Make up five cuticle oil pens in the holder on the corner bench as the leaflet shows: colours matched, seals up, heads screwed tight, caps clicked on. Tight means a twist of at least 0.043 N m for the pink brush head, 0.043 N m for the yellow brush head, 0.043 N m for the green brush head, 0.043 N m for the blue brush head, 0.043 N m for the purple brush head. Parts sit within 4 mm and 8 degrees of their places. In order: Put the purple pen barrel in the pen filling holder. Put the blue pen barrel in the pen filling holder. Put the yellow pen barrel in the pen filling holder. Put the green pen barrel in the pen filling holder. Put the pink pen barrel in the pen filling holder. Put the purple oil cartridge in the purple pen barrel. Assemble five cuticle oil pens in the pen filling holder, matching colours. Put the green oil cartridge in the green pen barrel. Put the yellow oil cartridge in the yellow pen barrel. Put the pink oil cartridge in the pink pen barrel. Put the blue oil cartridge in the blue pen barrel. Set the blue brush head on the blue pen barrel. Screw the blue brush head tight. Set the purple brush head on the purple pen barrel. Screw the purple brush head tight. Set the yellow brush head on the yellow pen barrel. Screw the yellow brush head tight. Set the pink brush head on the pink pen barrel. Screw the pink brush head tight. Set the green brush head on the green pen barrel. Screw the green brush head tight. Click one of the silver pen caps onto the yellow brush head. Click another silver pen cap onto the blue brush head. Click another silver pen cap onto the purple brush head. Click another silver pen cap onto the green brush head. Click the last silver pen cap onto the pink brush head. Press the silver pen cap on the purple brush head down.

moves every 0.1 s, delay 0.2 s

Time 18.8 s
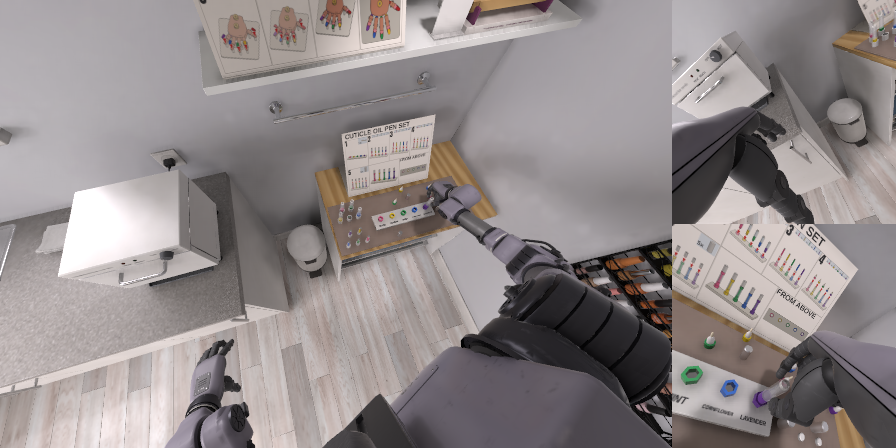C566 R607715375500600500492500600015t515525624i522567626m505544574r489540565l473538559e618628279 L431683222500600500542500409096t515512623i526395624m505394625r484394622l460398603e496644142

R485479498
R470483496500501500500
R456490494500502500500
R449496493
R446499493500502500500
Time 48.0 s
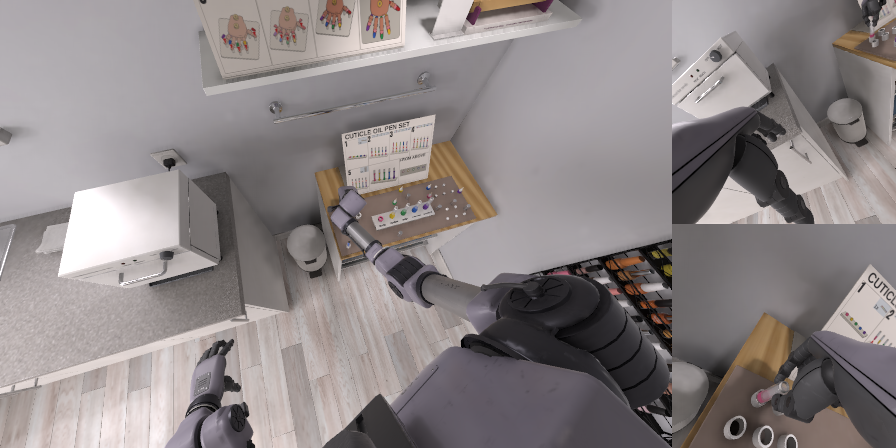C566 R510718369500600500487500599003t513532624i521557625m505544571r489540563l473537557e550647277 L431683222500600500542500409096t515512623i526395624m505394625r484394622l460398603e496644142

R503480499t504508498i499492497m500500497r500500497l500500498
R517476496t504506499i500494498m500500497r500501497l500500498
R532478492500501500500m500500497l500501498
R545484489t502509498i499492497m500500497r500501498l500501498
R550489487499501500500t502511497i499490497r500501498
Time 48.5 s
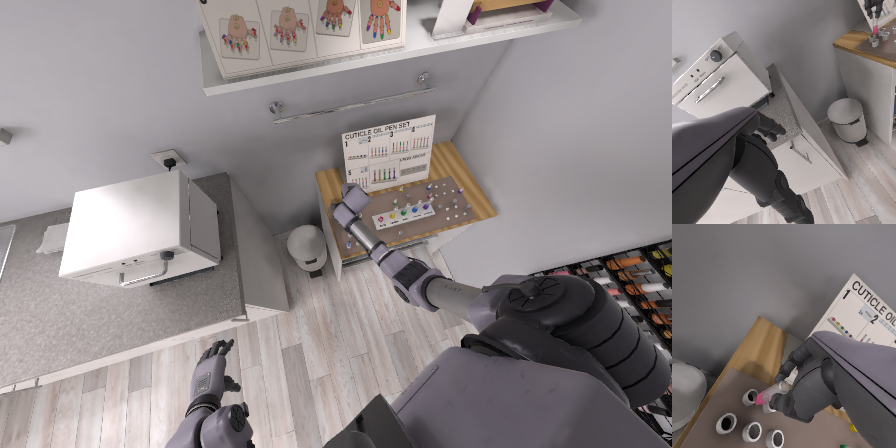C567 R512706366500600500488500599005t515531624i521557625m505544566r489540558l473537554e550644271 L426678220500600500541500409096t515512623i526395624m505394625r484394622l460398603e490640140

R553493487499502500500t502513496i499488496m500501498l500501499
R552496487500502500500t503514496i499486495r500501499l500501499
R550500487t503516495i499485493m500501499r500502499
R545503488500501500500t502510497i499490496l500501499
R533508492t502507499i499494498
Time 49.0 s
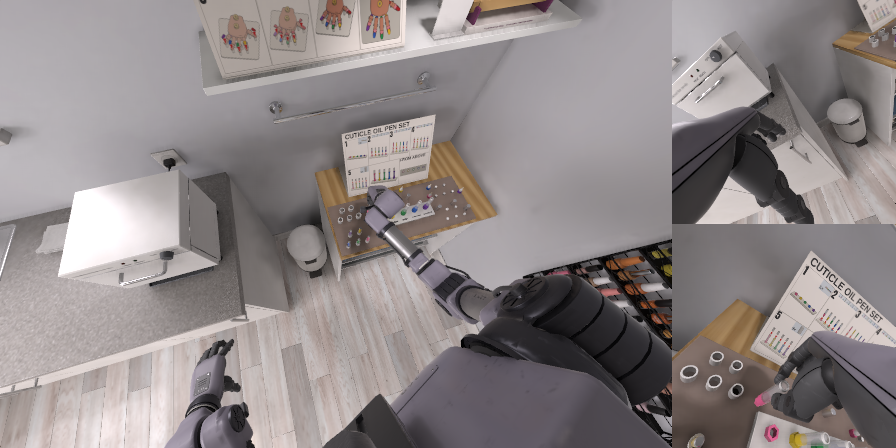C566 R542706362500600500490500599004t515532624i521557626m505545563r488542556l472539552e581650267 L431683222500600500542500409096t515512623i526395624m505394625r484394622l460398603e496644142

R520510495
R508507498t503507498r500499501
Ri499492497
hold
hold
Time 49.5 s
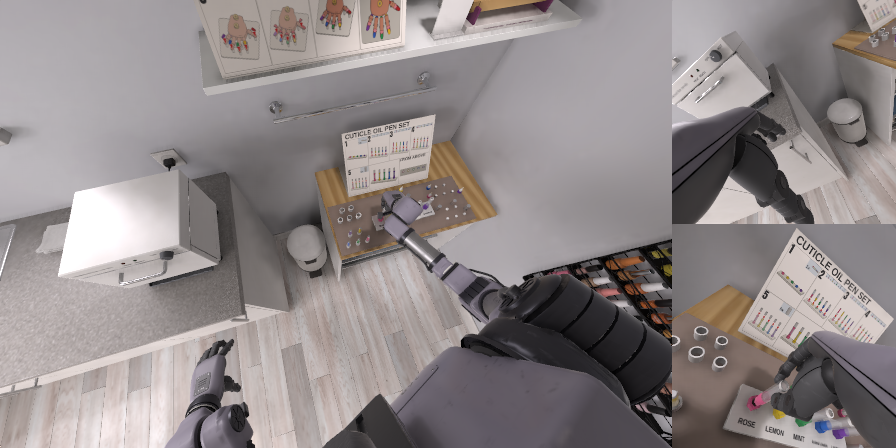C567 R551705356500600500491500600005t515532624i521558626m505545563r488543556l472540551e591642260 L427678220500600500541500409096t515512623i526395624m505394625r484394622l460398603e490640140

R500501500
R500502501
R499503501
R499504501
R500505500
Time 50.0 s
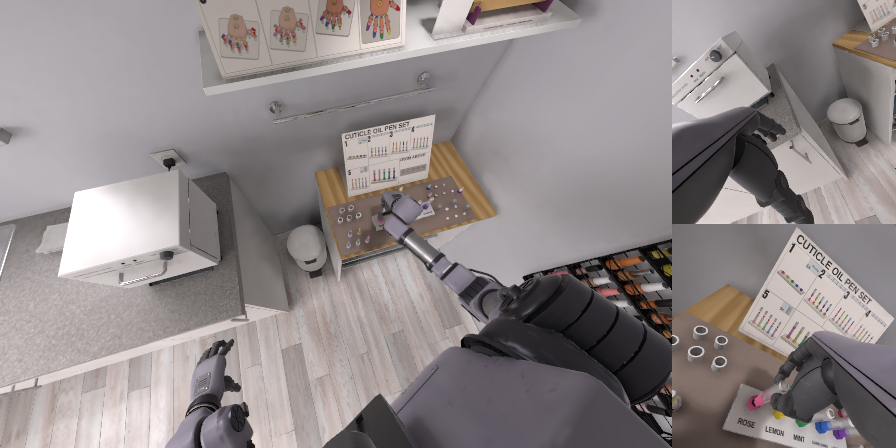C566 R554710359500600500490500600005t515531624i521557625m505545563r488542556l472540551e596647264 L431683222500600500542500409096t515512623i526395624m505394625r484394622l460398603e496644142

R500506500
R500506500
R499506500
R500505500
R500505499
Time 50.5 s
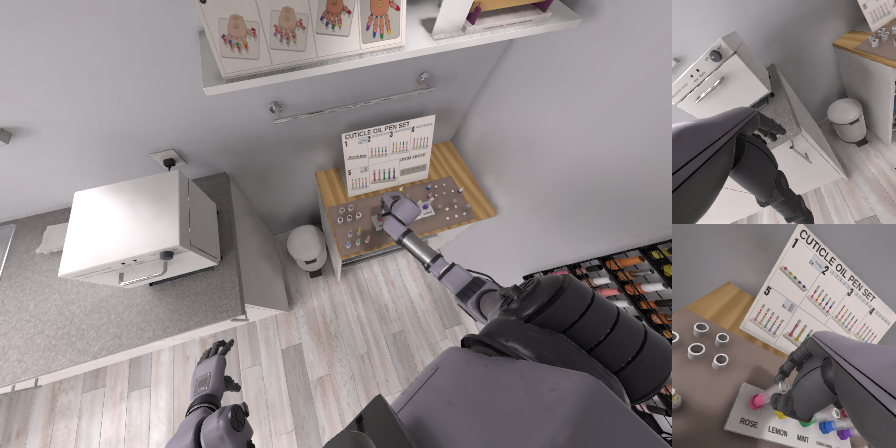C566 R554713359500600500490500600005t515531624i521557625m505545563r488542556l472540551e594647264 L431683222500600500542500409096t515512623i526395624m505394625r484394622l460398603e496644142

R500506499
R500506499
R500505500
hold
Rt501508498m500500501
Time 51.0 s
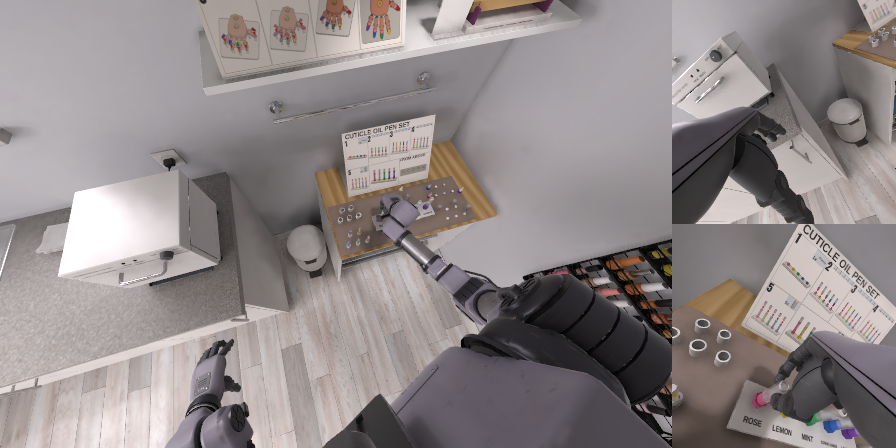C567 R550711356500600500491500600005t515531624i521557625m505545563r488542556l472540551e588643260 L427678220500600500541500409096t515512623i526395624m505394625r484394622l460398603e490640140

R500500499t501511497i499490496
Rm500501500
Rt502511497m500500499
Rt503511497r500501499
hold
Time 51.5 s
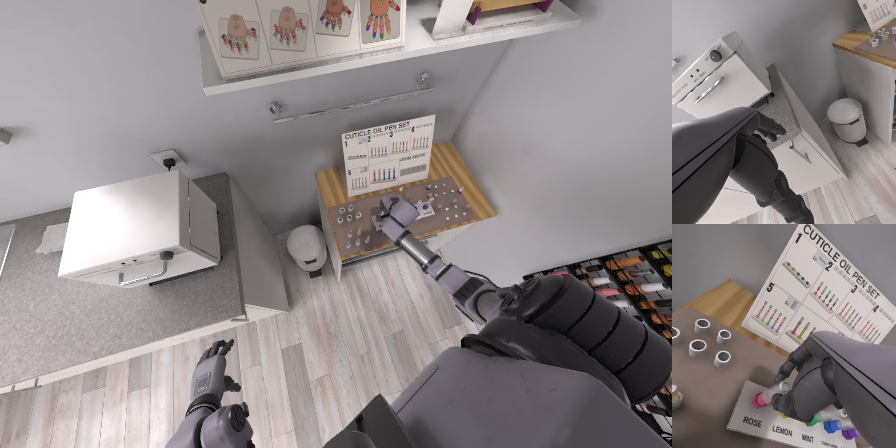C566 R554715359500600500490500600005t514531624i521557625m505545563r488542556l472540551e592648264 L431683222500600500542500409096t515512623i526395624m505394625r484394622l460398603e496644142

hold
Rt502506498i500495498
R501500500500499500500t500501500i500499500r500499501
Rt500499500i500501500
R500500500t500499500
Rt500499500
Rt500499500i500501500
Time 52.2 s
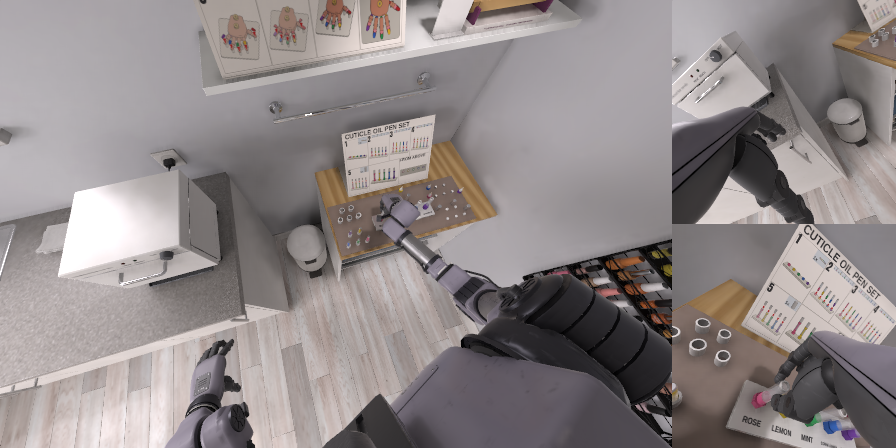C566 R554715359500600500489500599007t514530624i521559626m505545563r488542556l472540551e593648264 L431683222500600500542500409096t515512623i526395624m505394625r484394622l460398603e496644142

Rt500495500i500504500
Rt501494500i501509500m500499505r500499504l500499504
R500495500t501499500i501503500m500499506r500499505l500498505
R500486500500501500500t501503500i500501500m500500506r500499505l501498505
R494481497m500500506r500499505l500499504
